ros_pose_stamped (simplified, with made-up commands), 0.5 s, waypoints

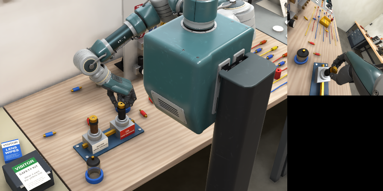R 408 -75 140, -1 0 -100, -58 -81 1, 17, tips 16 31 124, 23 62 125, 6 64 126, -10 40 57, -21 41 52. Base. Camera -480 708 1136, 55 -55 -63, -71 -71 1
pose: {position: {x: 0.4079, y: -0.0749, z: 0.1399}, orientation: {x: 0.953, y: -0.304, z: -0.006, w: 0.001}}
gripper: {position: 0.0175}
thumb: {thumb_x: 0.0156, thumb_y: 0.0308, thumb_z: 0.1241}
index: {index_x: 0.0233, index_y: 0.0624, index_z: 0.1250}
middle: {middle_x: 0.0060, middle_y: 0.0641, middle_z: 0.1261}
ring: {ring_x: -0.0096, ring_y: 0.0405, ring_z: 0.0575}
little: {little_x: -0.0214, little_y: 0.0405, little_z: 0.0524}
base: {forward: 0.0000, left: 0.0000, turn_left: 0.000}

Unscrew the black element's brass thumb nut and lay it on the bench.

pose: {position: {x: 0.4066, y: -0.0749, z: 0.1416}, orientation: {x: 0.968, y: 0.250, z: -0.006, w: 0.004}}
gripper: {position: 0.0027}
thumb: {thumb_x: 0.0166, thumb_y: 0.0538, thumb_z: 0.1161}
index: {index_x: 0.0223, index_y: 0.0523, index_z: 0.1220}
middle: {middle_x: 0.0060, middle_y: 0.0501, middle_z: 0.1201}
ring: {ring_x: -0.0095, ring_y: 0.0408, ring_z: 0.0568}
little: {little_x: -0.0215, little_y: 0.0417, little_z: 0.0510}
